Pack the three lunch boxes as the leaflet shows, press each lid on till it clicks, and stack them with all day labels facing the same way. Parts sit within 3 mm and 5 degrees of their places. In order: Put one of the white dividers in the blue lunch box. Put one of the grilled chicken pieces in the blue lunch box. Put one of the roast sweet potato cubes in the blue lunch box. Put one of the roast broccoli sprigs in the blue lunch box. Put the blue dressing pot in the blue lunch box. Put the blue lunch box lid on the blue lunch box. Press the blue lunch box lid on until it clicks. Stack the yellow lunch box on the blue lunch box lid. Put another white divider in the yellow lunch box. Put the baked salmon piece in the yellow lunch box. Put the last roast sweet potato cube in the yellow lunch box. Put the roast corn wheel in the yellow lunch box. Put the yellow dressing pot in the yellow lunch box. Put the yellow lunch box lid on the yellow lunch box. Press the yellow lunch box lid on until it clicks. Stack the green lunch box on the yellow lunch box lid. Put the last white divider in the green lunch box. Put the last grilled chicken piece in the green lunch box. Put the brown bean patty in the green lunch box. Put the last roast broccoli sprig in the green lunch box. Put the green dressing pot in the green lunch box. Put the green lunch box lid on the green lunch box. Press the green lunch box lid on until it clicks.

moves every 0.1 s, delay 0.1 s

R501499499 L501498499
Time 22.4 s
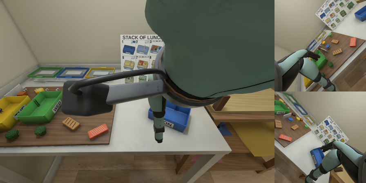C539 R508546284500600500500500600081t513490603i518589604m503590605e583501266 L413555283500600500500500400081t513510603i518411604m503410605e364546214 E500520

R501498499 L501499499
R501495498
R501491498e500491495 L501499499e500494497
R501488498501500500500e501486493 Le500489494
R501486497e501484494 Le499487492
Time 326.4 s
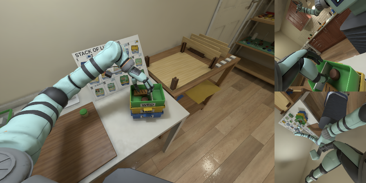C548 R613489216431459559441580488081t513490603i518589604m503590605e619545174 L503598333518598490414520547042t512488605i520434605m505433605e419581312 E516542

L500491499508500514500
L501493498506500513500
L501494498505500510500
L500495499504500507500
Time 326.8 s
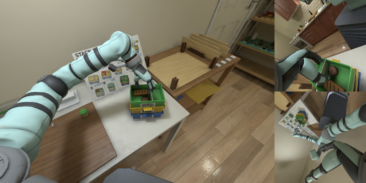C548 R613489216431459559441580488081t513490603i518589604m503590605e619545174 L503595333496600502412495548042t512488605i520434605m505433605e423571316 E516542

L499496499503500505500
hold
hold
hold
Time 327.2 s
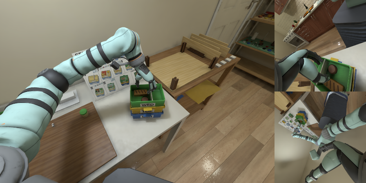C548 R613489216431459559441580488081t513490603i518589604m503590605e619545174 L503594333488599507413486548042t512488605i520434605m505433605e424567318 E516542

hold
hold
L499498499
hold
hold
L499499499
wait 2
Lt501502500i500496501m500504499
Lt500509500i497489501m499514491
Lt501517500i496484500m499526476
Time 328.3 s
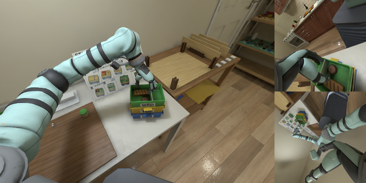C548 R613489216431459559442580488081t513490603i518589604m503590605e619545174 L503593333488599506413486548043t512489605i520432606m505435604e424568318 E516542

Lt500520499i495484499m500526464
Lt500515498i495487497m501515469
Lt500508498m500505483
Lm501501492
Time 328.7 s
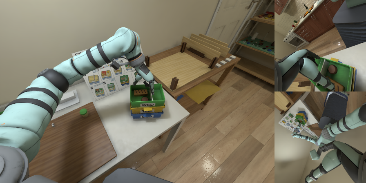C548 R613489216431459559442580488081t513490603i518589604m503590605e619545174 L503593333488599506413486548058t513508604i514413605m505463568e424568318 E516542

Lm500501496
hold
hold
L498497499501503501500t500498501i500498500
